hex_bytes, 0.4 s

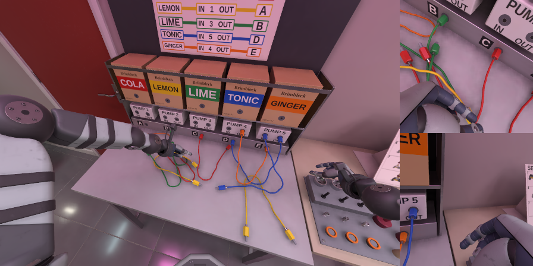R 412 458 273, -37 77 52, 82 1 57, 17, tips 13 19 105, 13 59 105, 6 36 62, -8 34 56. L -49 525 394, 86 50 -1, 39 -67 -63, 0, tips 13 -32 104, 14 -47 105, 5 -37 62, -8 -34 55. Base. Head 0 45. Camera 649, 0 71 71, 100 0 0

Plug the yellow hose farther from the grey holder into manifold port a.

800800800800800800CB08008008008008008008008008008008008008037427F46EC597AEEFFF800800800800800800800800800800800800800800800800800
